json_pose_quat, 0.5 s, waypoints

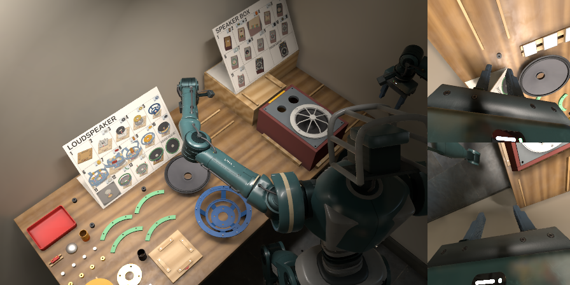R 413 -269 314, -1 -1 -100, 90 44 -1, 62. L 563 447 125, 0 -1 -100, -100 -2 0, 31. Base. Camera -495 493 1430, 58 -7 -81, -13 -99 0
{"right": {"position": [0.413, -0.269, 0.314], "rotation": [0.001, -0.530, -0.848, 0.007], "gripper": 0.062}, "left": {"position": [0.563, 0.447, 0.125], "rotation": [0.003, 0.712, -0.702, 0.006], "gripper": 0.031}, "base": [0.000, 0.000, 0.000]}

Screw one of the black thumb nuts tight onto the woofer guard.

{"left": {"position": [0.563, 0.446, 0.043], "rotation": [0.001, 0.729, -0.685, 0.007]}}
